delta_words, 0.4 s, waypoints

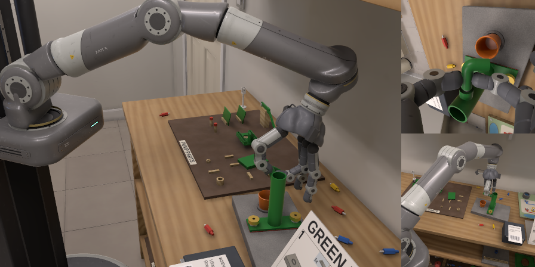R 166 537 832, -46 88 -15, 88 47 9, 10, tips 0 -19 158, 30 95 176, 0 15 160, -30 95 176. Camera 675, 0 46 89, 100 0 0

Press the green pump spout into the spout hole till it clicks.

R near 2 close 10t500503499i500500500m500494498r500500500
